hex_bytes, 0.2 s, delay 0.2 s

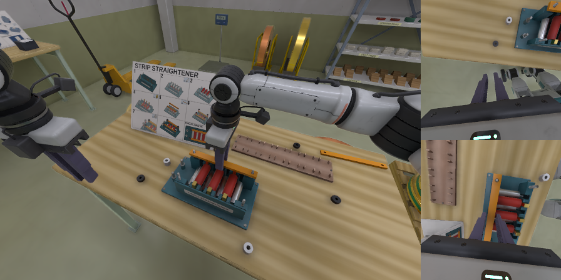R 35 412 308, 0 100 0, -40 0 -91, 28. L -302 339 211, 0 100 0, 99 0 -16, 18. Base. Camera 517, 0 72 70, 100 0 0

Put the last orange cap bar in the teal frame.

7FF8007A7800800800C78800800800800800800DBF800800800
